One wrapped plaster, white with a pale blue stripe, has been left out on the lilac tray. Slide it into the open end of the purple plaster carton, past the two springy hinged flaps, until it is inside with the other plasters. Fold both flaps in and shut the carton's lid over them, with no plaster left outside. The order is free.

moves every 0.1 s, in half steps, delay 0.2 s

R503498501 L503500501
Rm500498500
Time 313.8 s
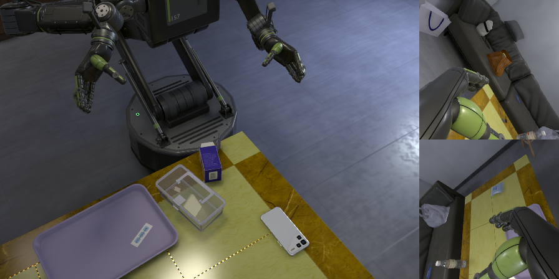C548 R440679448549527417416539463096t515488623i521606624m504606625r487607622l472604602e370673519 L563712512479503402404482520096t515512623i521394624m504394625r487393622l472396602e561759618

Ri498500500m500481499r500489501l500498501
Ri496500500m500456485r500458494l502476507
Ri495500500m502444462r502436467l506446496
Rm502458456r503448447l507438468
Ri498500500m502481468r502475456l504461454
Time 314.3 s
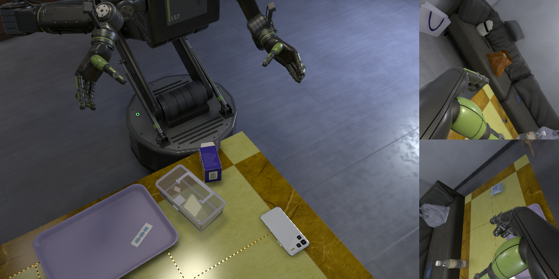C548 R440679448549527417416539463081t515488623i517606624m504562610r488564614l474578609e370673519 L563712512479503402404482520096t515512623i521394624m504394625r487393622l472396602e561759618

Rl502488462
Rm500499493
Rm500500495r500501495l501501494
R502500499l500500498
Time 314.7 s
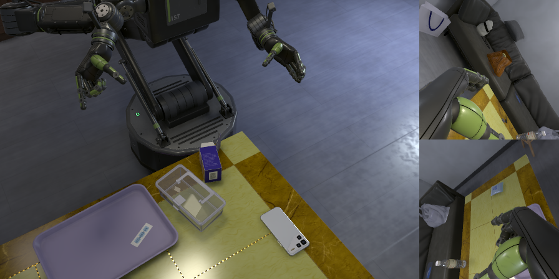C548 R440679448549527417416539463072t515488623i516605624m506543578r490539571l479539562e370673519 L563712512479503402404482520096t515512623i521394624m504394625r487393622l472396602e561759618

R502504499503498497500
R503512497506498493500
R507518495511496489500
R510528492516494485500
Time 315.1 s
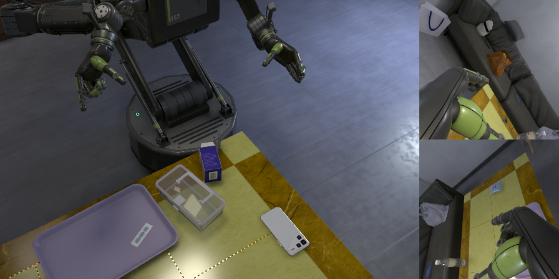C548 R440680448550527418417541463072t515488623i516605624m506544574r490540567l478539560e370673519 L563712512479503402404482520096t515512623i521394624m504394625r487393622l472396602e561759618

R512536491518492480500e493518505
R516542491522490474500
R521544494525490466500
R527548493529490460500
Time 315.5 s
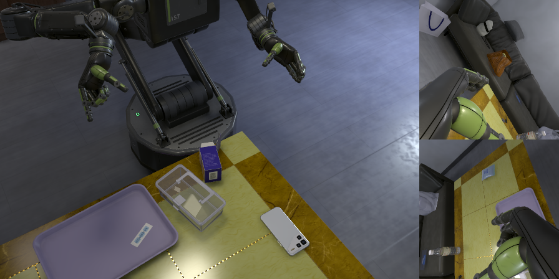C548 R443689446559530425427558465072t515488623i516605624m506544574r490540566l478539560e368678520 L563712512479503402404482520096t515512623i521394624m504394625r487393622l472396602e561759618

R534548493531488453500
R539542495530488447500
R545536495531488438500e498552501 Le501500502
R550526491533490431500e500558500
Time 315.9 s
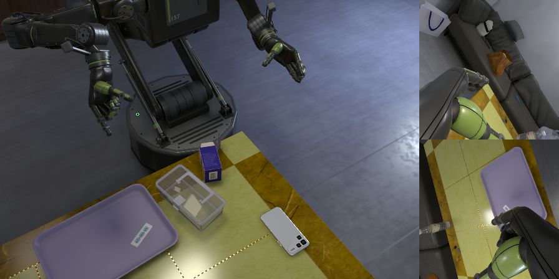C548 R450699445574522436454586477072t515488623i516605624m506544574r490540566l478539560e367686520 L563712512479503402404482520096t515512623i521394624m504394625r487393622l472396602e561759618

R553514487534494424500e509564494
R550504480534498418500e514566492
R546492469534502413500e515568494
R537488457536508408500e523566488
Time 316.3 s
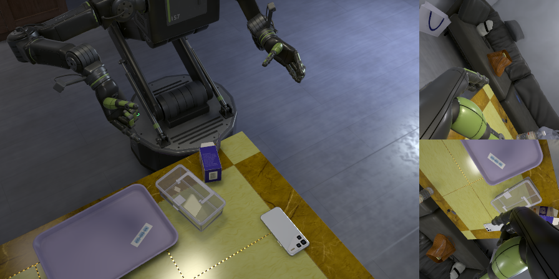C548 R461701442581494441508600500072t515488623i516605624m506544574r490540566l478539560e368698520 L563712512479503402404482520096t515512623i521394624m504394625r487393622l472396602e561759618

R525484445537516405500e531566486 L500498500
R513492430540522406500e535568486
R502506419543528408500e543564483
R494526410549534412500e548562481
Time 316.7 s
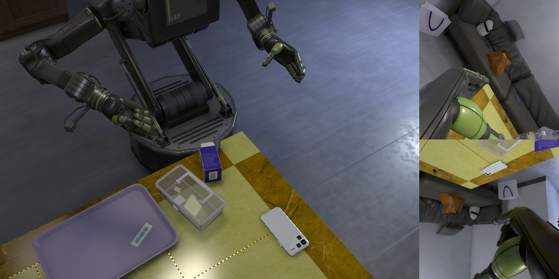C548 R465698430557464427570568521072t515488623i516605624m506544574r490540566l478539560e374712517 L563712512479503402404482520096t515512623i521394624m504394625r487393622l472396602e561759618

R489548408553538418500e554556478
R490568411556540426500e558548477
R493582419558540434500e559540476
R498590432557538443500e559530474
